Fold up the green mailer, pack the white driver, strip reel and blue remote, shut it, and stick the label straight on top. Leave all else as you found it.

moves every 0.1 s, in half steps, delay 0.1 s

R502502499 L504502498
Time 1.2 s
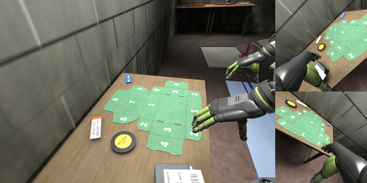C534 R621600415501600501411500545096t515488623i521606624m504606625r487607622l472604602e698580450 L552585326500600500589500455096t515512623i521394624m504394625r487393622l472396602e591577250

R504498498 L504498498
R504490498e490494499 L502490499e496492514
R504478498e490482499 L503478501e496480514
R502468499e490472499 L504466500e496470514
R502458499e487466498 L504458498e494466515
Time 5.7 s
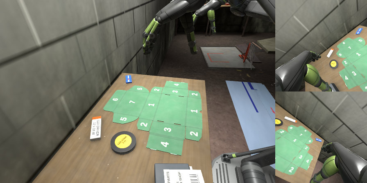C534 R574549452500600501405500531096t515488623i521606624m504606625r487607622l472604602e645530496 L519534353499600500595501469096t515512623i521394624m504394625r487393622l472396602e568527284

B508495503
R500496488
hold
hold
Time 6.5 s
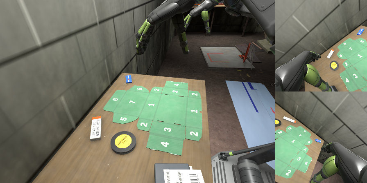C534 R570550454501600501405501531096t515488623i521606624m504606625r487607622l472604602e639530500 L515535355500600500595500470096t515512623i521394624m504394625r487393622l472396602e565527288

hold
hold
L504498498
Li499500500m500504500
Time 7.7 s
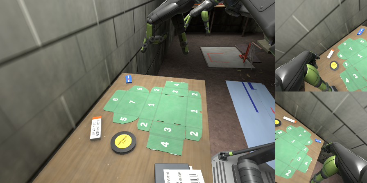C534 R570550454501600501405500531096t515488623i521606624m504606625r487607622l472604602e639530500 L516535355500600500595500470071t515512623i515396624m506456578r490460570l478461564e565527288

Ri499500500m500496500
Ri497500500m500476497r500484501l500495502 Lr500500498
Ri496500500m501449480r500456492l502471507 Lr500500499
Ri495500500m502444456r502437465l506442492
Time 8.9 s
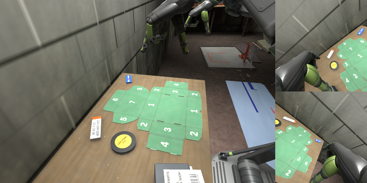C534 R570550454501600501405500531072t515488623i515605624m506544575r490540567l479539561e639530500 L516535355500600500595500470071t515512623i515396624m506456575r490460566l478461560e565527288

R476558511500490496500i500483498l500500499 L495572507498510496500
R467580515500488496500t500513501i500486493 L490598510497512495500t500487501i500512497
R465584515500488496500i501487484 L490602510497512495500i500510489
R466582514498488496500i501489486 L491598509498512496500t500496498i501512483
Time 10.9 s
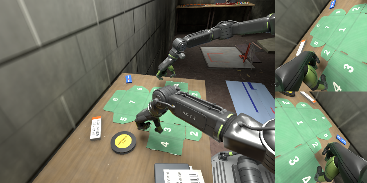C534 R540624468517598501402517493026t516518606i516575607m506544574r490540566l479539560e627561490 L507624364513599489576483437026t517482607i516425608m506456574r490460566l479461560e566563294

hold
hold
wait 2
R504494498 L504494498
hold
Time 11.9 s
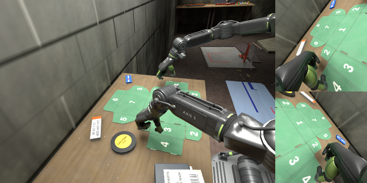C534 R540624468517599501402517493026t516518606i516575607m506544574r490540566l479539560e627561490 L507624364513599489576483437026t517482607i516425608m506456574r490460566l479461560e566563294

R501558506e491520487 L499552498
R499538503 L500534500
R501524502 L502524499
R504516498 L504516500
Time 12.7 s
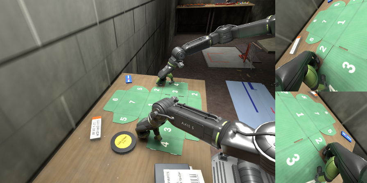C534 R539638469517599501402517493026t516518606i516574607m506544574r490540566l479539560e626566487 L506637364513599489576483437026t517482607i517425607m506456574r490460566l479461560e567569297

R513502495i500501500 L513502495
R527502492i500502501 L527504492
R543504488 L542504486i500499500
R555504484 L554504482
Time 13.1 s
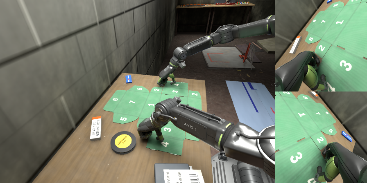C534 R542638468516599501402516493027t516518606i516576607m506544574r490540566l479539560e628566488 L509637363513599490576484437026t517482607i516425607m506456574r490460566l479461560e568569295

R559504484 L558504482
R556504485 L555502484i500500501e516494466
R545504487i500499501 L545502487
R534500491 L533500489i500501501
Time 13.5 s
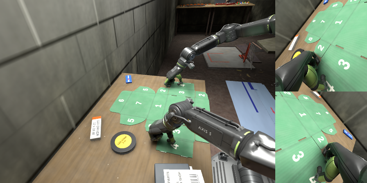C534 R553638464516599501402516493027t516518606i516576607m506544574r490540566l479539560e636566493 L520637359512599490576484437027t517482607i516424607m506456574r490460566l479461560e572569287

R518484495 L515482494
R503462501 L502462499
R496448502 L496448502
R497450499500496500500 L501450506500504500500
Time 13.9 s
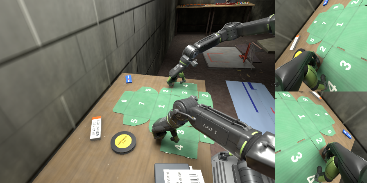C534 R555633464517599501402517493026t516518606i516575608m506544574r490540566l479539560e639564495 L522632359513599489576483437026t517482607i516425608m506456574r490460566l479461560e573567283

R486466496499478510500 L513468536503522501500
R472482490495460521500e496492502 L528490571505544502500
R466492489495452523500 L532500587506554503500
R466494491496452525500 L532500587509554504500
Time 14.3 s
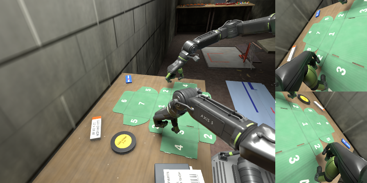C534 R551627462507600502404507472026t516518606i516575608m506544574r490540566l479539560e639561496 L526627369510599489560486421026t517482607i516425608m506456574r490460566l479461560e571566286

R467496490496452525500 L534500587509552504500e480506552
R466496489496450525500 L533502585508552502500
R465494490496450525500 L532502583508552502500
R467494490497454524500 L530508579508550502500
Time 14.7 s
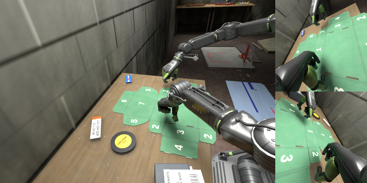C534 R542626460489599497421489439026t516518606i516575608m506544574r490540566l479539560e637564494 L532627388504600492525492403026t517482607i516425608m506456574r490460566l479461560e567568298

R482494492497470515500 L524516564506542503500
L519526544504530503500
R503498496501498502500 L512534523504516503500
L506538506503506501500
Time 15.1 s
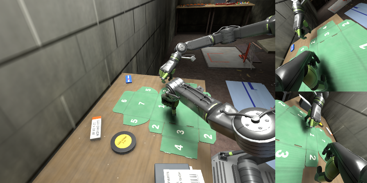C534 R538626459481598492435481427026t516518606i516575608m506544574r490540566l479539560e633568490 L537632401500600496497496400026t517482607i516425608m506456574r490460566l479461560e565572311

L502536499
L501530497
L502524495
L502524492
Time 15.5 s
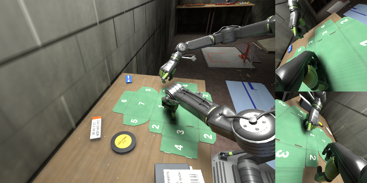C534 R538626459480598493435482426026t516518606i516575608m506544574r490540566l479539560e633568491 L537637402500600498496498400025t517482606i517427606m506456574r490460566l479461560e567575313

Li499497502
Li499497503
hold
L502524495t499500501i498496504
hold
Li498495505
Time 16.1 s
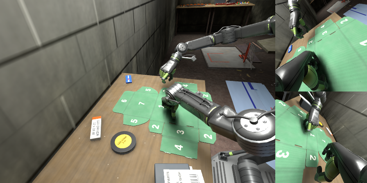C534 R538626459481598493435482426026t516518606i516575608m506544574r490540566l479539560e633568490 L537637402500600498495498400025t517481606i517427606m506456574r490460566l479461560e567575314

hold
R499500503 Li498494505
R497500504
Li498492506
Lt499501501
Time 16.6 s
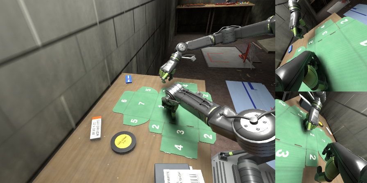C534 R538626459481598493435482427026t516518606i516575608m506544574r490540566l479539560e633568490 L537637403500600498495498400025t516481606i517427606m506456574r490460566l479461560e567575314

R499500498 Li498491506
hold
R499514498 Li497489506
R496540497 Li497488506
R496550497
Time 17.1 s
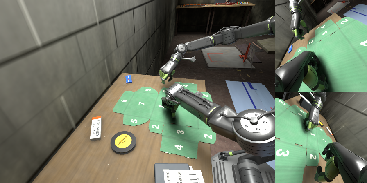C534 R538629459481598493435482426026t516518606i516575608m506544574r490540566l479539560e633569490 L537637403500600499495499400025t516481606i517428606m506456574r490460566l479461560e567575314

R498542496 Li497487507
R499532498 Li497486507
R499522498
R497514495 Li497485506
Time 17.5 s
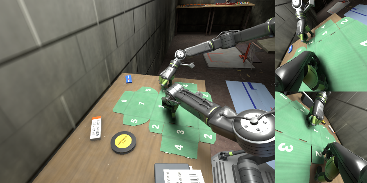C534 R537638459481598493435482426026t516518606i516575608m506544574r490540566l479539560e631574486 L537637403500600499495499400025t516481606i517428606m506456574r490460566l479461560e567575314

R496508489t501500500
R496508484 Li497484506
R495508482t502500501
R496506484t503500501
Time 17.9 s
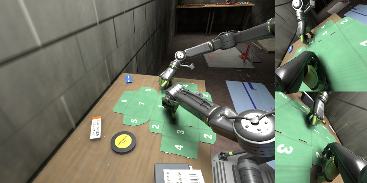C534 R537638457480598493435482426026t515519606i516575608m506544574r490540566l479539560e630575485 L537637403500600499495499400024t516481607i517427607m506456574r490460566l479461560e567575314

R497504486 Li497484506
R497500486t502501500 Li497483506
R497494486 Li497483505
R497488486t503502500
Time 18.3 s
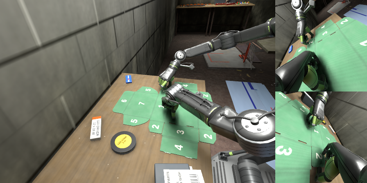C534 R536637456481598494435482426028t515517607i516575608m506544574r490540566l479539560e630575485 L537637403500600499495499400025t516481607i517427606m506456574r490460566l479461560e567575313

R497478486t503503499 Lt500502500i496482505
R498472483 Lt500502501
R497468481t504504498e497480511
R496466475t504505498 Li496482505
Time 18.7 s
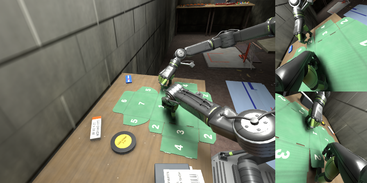C534 R536634455480598494435482426029t515516608i516575608m506544574r490540566l479539560e630573486 L537637403500600499495499400025t516481606i517426606m506456574r490460566l479461560e567575313

R494468472t505505497
R497476481496500502500
R504488503491498505500t504505498
R509506520490498508500t504503499
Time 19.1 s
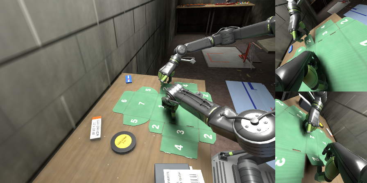C534 R535627453479597492435480426025t517520605i516575608m506544574r490540566l479539560e630569488 L537637403500600499495499400025t516481607i516425606m506456574r490460566l479461560e567576313

R511522533489500508500t500500501
R508534527490500508500t498497501 Lt501503500i497484505
R504544511t497497501 L502526495i497485505
R498538492t498498501 Lt501504501
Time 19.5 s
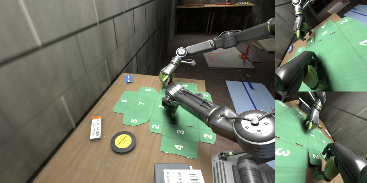C534 R537632458474595485437471427025t518520606i516575608m506544574r490540566l479539560e634575488 L537637402500600499495499400026t516481606i516424606m506456574r490460566l479461560e567576313

R491524480
R491508475 Lt500501500i499497503l500500499
R491498471 Lt500497499i500503501m500500497r500500498l500500498
R493488474502500499500 Lt500494499i501506500r500500497l501500497
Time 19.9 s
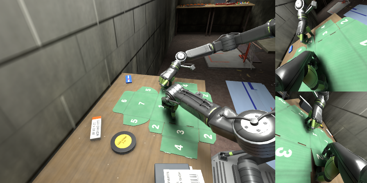C534 R536636454474595485437472427026t516519607i516575608m506544574r490540566l479539560e633578485 L537637403500600499495499400027t517482606i516424606m506456574r490460566l479461560e567576313

R493476483504500495500e491474509 Lm500500497r500500497
R496468489506502494500 Lm500500497r500500497l501499497
R496464484508502493500 Lt500496500m500500497r500500497
R494466476508500493500 Lt500498501i500501502m500500497r500500497l500500498
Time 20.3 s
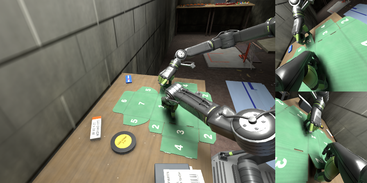C534 R535632450477597489436476427026t517519607i516575608m506544574r490540566l479539560e631574486 L537638403500600498496498400022t516479605i517428605m506456570r490460562l479461556e567575314

R490466469506500494500t499500499 Lt500500501i499499502m500500497r500500497l500500498
R491472462504500495500 Lr500499499l500499498
R488478457 Lt500501501m500500499l500499500
R488486457 Lt500502501i499498503m500500502r500499502l500500501
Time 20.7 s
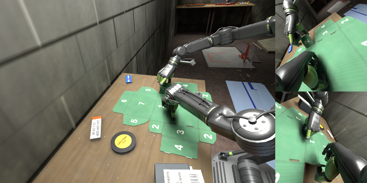C534 R533626445480598492435481426026t516518606i516575608m506544574r490540566l479539560e627569486 L537638403500600498496498400021t516478605i517428605m506456567r490460559l479460554e567575314

R488492457t501500500 Lm500500503l500501502
R489500456t502500500 Lm500500503r500500503l500501502
R489508458 Lm500500502l500500502
R490518460e480504479 Lm500500502
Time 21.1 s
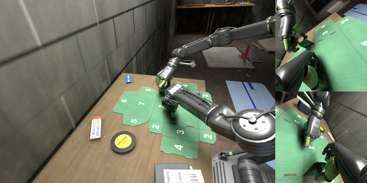C534 R530625435481598493435482426026t516518606i516575608m506544574r490540566l479539560e622568483 L537638403500600498496498400021t516479605i517428605m506456570r490459562l478461556e567575314

R490526465 Lt500502501r500500501l501500502
R492530473 Lr500500501
R495532478 Li499497503m500500501
R497530486
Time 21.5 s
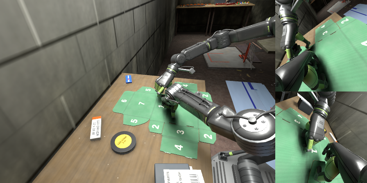C534 R528631428481598493435482426026t517518606i516575608m506544574r490540566l479539560e618570478 L537638403500600498496498400021t516478605i517428605m506456571r491459564l479461558e567575314

R498526492 Lr500501501
R500518496
hold
R502492504t499500500
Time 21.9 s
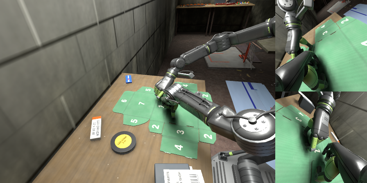C534 R527635426481598493435482426026t517518606i516575608m506544574r490540566l479539560e617573475 L537638403499600498496498400021t516478605i517428605m506456572r491460565l479461558e567575314

R505472509
R505456518
R508452527 Lm500500501
R516452537
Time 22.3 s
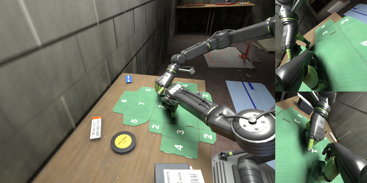C534 R528629429481598493435482426026t517518606i516575608m506544574r490540566l479539560e618571478 L537638403500600498496498400021t516478605i517428605m506456572r491460565l479461558e567575314

R524446544
R531442552499498498500e533466544
R538446557500496496500e537466543
R555466538498504496500e552478545 L505516488
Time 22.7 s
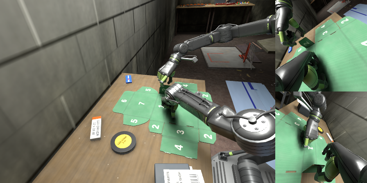C534 R534617440481598493435482426026t516518606i516575608m506544574r490540566l479539560e625565487 L537638403500600498496498400021t516478605i517428605m506456573r491460565l479461558e567575314

R582492503493518499500e574488548 L505502488
R598508476490526503500 L505490488
R604510466489528504500 L504478491t500502500m500500501r499500501l500500501
R599510455487528505500e580528518 L504474503497504495500
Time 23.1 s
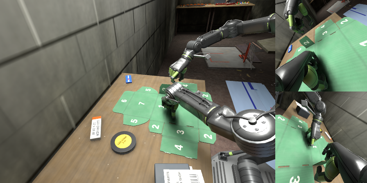C534 R551616440479597491426478436026t516518606i516575608m506544574r490540566l479539560e640561497 L537636402500600497495497400025t516480606i516425608m506456573r491460565l479461558e566575313

R585512447488528507500e574558498 L506478515497510486500t500501500
R571514443491528509500e565576481 L510490522496514480500r500500501
R560514435492530511500 L508502523495514482500
R556516426492530514500 L508508519496510484500
